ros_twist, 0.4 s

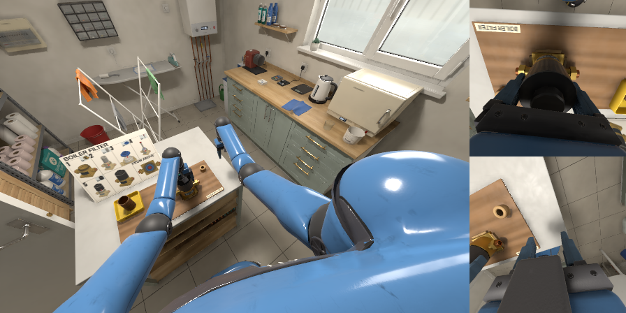R 684 -237 171, 0 0 -100, -4 -100 0, 52. L 631 31 122, 0 0 -100, -2 100 0, 87. Base. Camera 100 -33 874, 59 -27 -76, -42 -91 0

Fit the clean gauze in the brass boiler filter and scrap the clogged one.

right_twist: {linear: {x: 0.000, y: 0.000, z: 0.000}, angular: {x: 0.00, y: 0.00, z: 0.00}}
right_gripper: {position: 0.052}
left_twist: {linear: {x: 0.001, y: -0.003, z: -0.001}, angular: {x: 0.01, y: -0.01, z: -2.08}}
left_gripper: {position: 0.077}
cmd_vel: {linear: {x: 0.000, y: 0.000}, angular: {z: 0.000}}
